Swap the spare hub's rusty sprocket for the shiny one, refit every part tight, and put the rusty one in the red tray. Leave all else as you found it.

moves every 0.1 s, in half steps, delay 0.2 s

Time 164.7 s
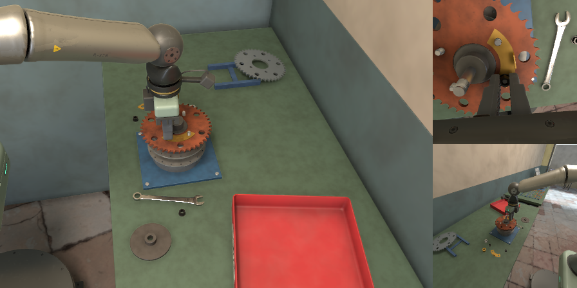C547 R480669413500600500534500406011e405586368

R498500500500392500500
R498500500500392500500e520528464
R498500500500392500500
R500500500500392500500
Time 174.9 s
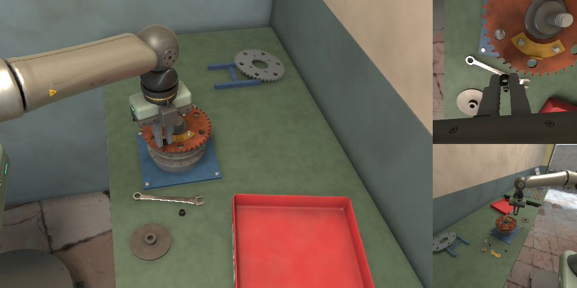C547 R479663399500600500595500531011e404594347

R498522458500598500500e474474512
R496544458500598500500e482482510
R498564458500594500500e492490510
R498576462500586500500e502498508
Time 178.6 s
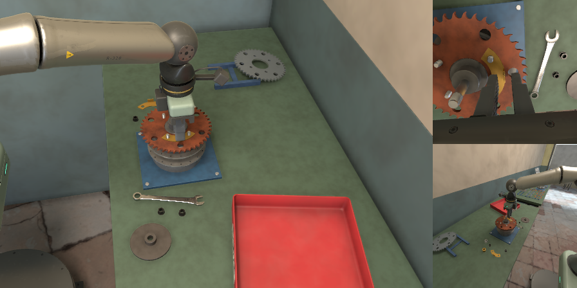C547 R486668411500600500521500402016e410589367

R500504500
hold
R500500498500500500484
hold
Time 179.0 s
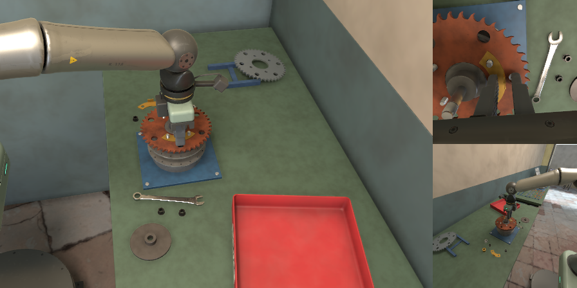C547 R486670411500600500521500402016e410589367

R500500500
hold
hold
hold
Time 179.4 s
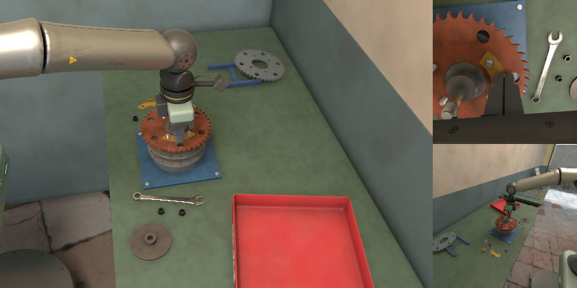C547 R486670411500600500522500402000e410589367

R500496500
R500492500
R500486500
R500482500
R500476500e496498496
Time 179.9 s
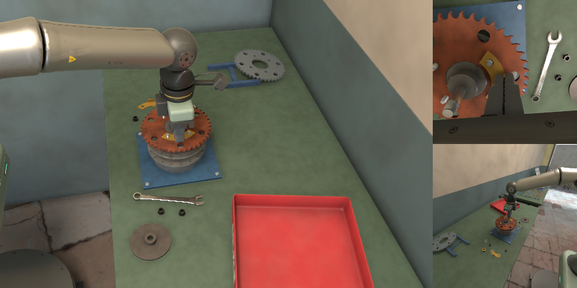C547 R486669411500600500521500402000e409589368

R500476498
R506480486
R512484472
R519492448
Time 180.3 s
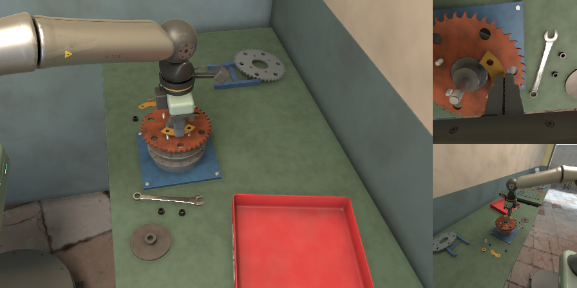C547 R487664409500600500522500402000e408588367

R527500428
R533510414
R537520406e514526460
R537540404e520534454
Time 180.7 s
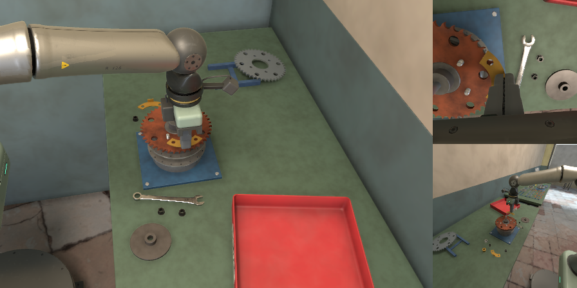C547 R492663395500600500521500402000e409590362

R537562404e524540456
R533576412e526544460
R529580424
R521580444
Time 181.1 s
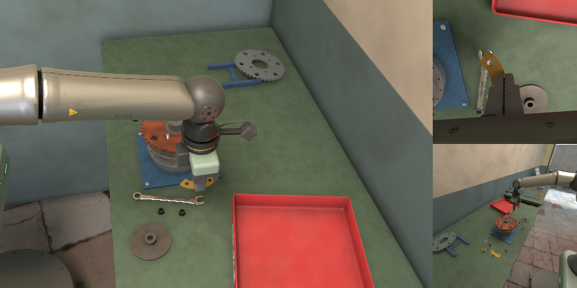C547 R500676374500600500522500402000e414599352

R514578466
R508564484
R502546496
R500526502
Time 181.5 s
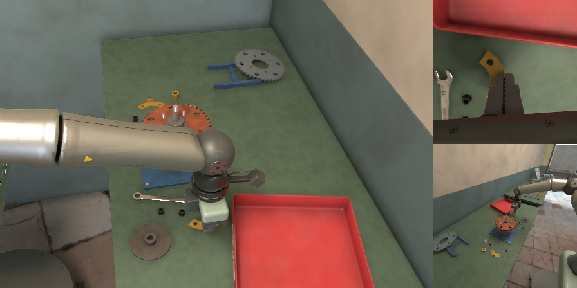C547 R504692365500600500522500402000e419607348

R500514500
hold
hold
R500502500500502500516
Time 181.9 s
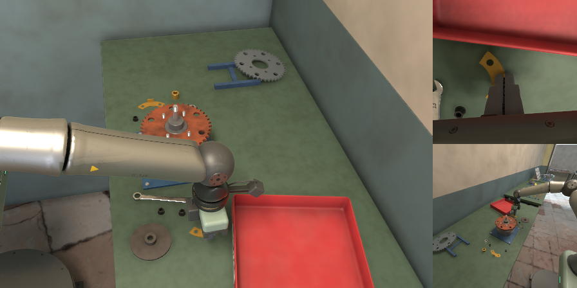C547 R504696365500600500522500402000e420608348

hold
hold
hold
R500498500
R500488500
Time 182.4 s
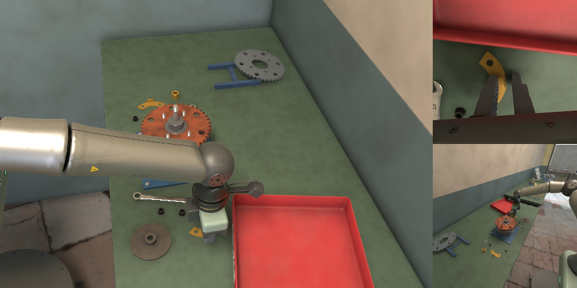C547 R504696365500600500521500402017e420608348

R498474500502498500500e492496494
R498452504506498502500e488492492
R496436510512500502500e486488494
R492436522522500504500
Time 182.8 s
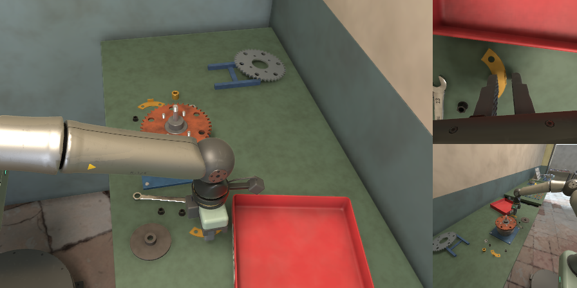C547 R503691366499600502521502402017e418607347

R486450528534500508497
R484470538546500512500
R482484544554500513500
R482490546558500511500
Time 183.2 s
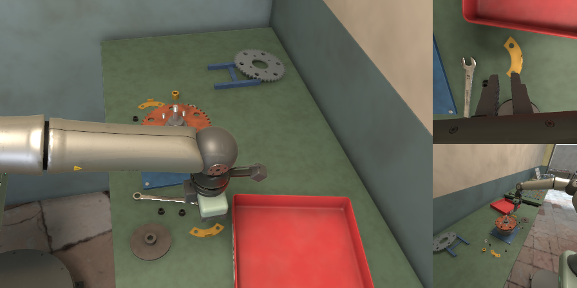C547 R501679372494596526521526406014e416608342

R480492546558500511500e499558444
R480492546558500513500e499568444
R480492544558500513500
R480490542556500511500
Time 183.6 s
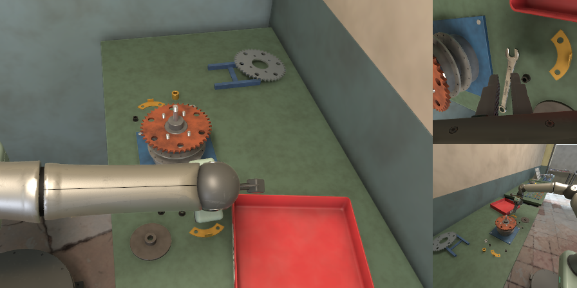C547 R496677382486576564516565426014e416620331

R480488542556500511500
R482486540556500513500
R482488538556500513500
R484486534554500511500
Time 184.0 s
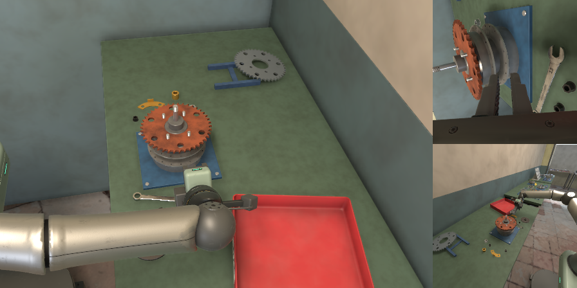C547 R492675391481541589509591460014e416636322

R486488530548500510500e496584476
R488492522536500508500
R492494516524500506500
R496496510514500504500
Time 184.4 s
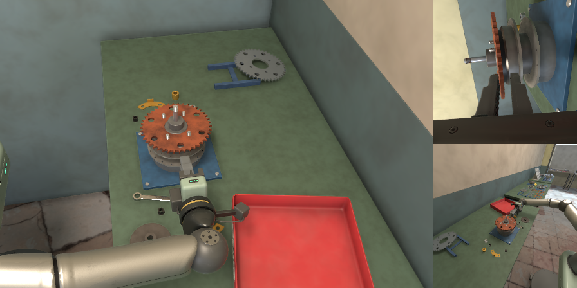C547 R489672398479506598502600494014e416652317

R498500508
R496500516
R494500528
R492500532
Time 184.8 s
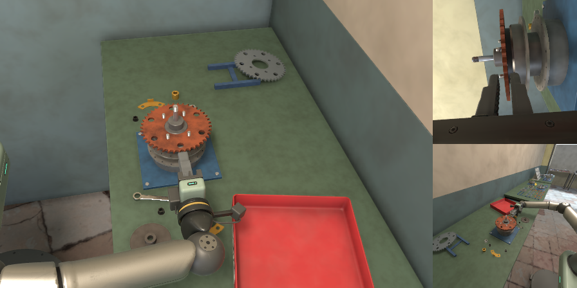C547 R488672401479500598500600500014e416655317

R492500532
R494500524
R498502516
hold
